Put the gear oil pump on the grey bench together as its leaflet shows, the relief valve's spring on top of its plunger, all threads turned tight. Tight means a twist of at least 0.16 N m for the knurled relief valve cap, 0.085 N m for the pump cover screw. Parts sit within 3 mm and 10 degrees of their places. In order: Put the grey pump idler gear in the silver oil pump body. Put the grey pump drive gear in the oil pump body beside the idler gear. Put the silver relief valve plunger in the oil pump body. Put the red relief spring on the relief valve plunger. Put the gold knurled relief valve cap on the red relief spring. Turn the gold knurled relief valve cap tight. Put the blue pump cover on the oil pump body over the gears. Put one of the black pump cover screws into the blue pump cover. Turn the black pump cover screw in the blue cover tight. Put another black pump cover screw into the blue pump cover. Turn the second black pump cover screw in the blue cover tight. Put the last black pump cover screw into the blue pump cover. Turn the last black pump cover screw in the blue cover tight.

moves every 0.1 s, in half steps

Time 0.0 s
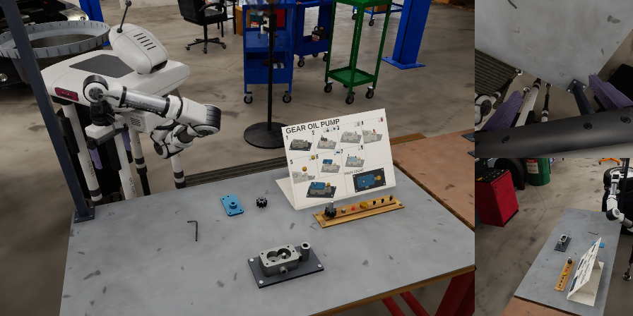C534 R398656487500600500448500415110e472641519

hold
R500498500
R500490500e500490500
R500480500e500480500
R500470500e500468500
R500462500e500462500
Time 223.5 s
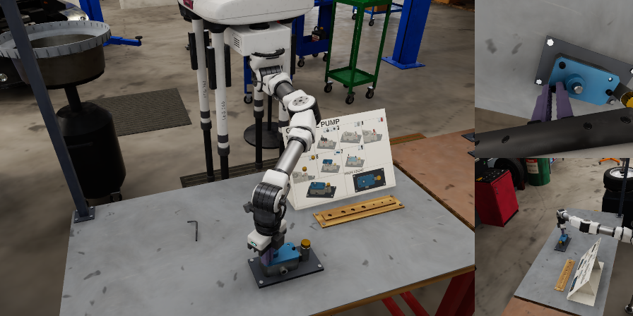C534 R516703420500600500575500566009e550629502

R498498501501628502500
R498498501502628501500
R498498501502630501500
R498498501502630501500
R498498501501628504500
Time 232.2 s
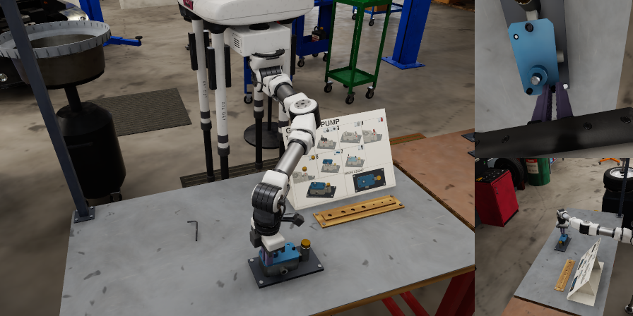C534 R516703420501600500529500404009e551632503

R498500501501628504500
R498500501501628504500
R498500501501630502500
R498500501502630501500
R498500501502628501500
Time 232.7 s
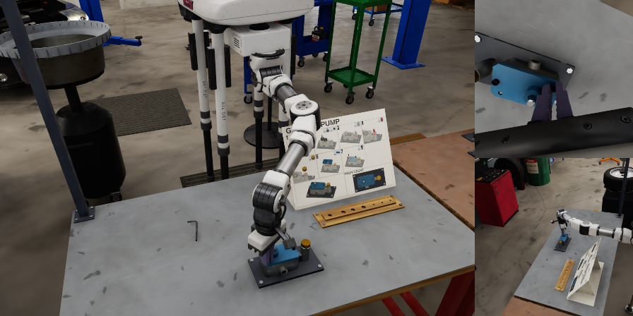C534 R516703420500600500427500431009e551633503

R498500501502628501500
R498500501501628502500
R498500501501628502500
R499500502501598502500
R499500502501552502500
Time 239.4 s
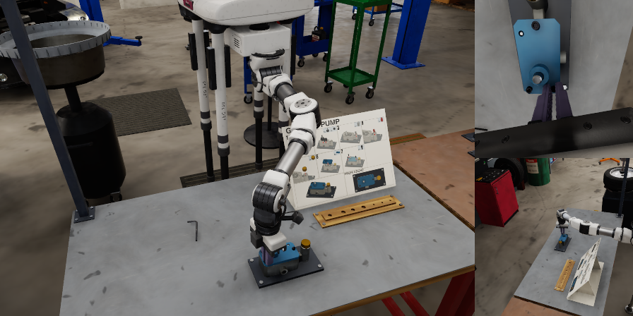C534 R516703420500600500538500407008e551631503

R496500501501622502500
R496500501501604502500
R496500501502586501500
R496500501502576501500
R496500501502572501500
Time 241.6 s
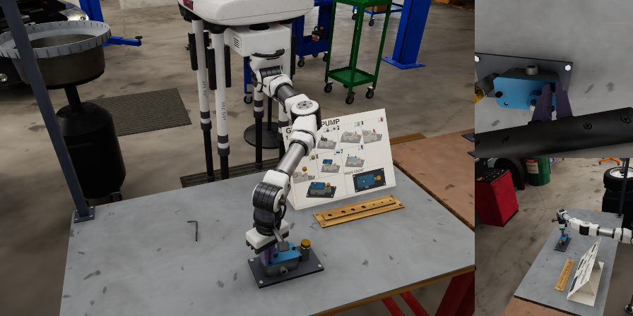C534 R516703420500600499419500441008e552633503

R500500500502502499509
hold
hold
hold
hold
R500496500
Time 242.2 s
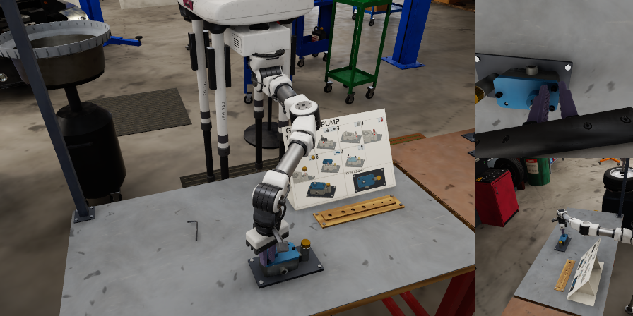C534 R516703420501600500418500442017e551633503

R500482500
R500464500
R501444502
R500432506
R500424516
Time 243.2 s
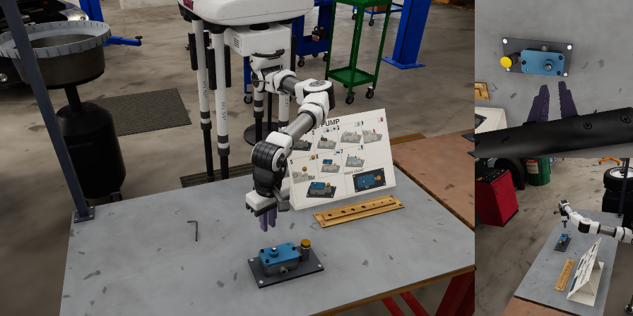C534 R516677430501600500418500442017e562618508

R501484520
R500494508
R500500500500500500500
hold
hold
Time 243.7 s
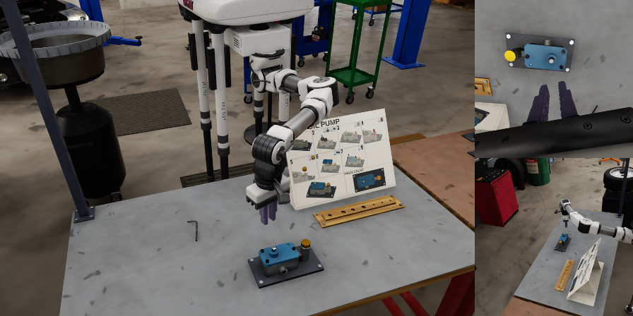C534 R517675433501600500418501442017e565616509

hold
hold
hold
hold
hold
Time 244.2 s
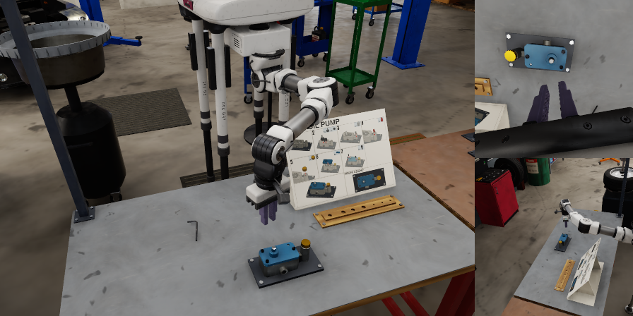C534 R517675433501600500418501442017e564616509

done
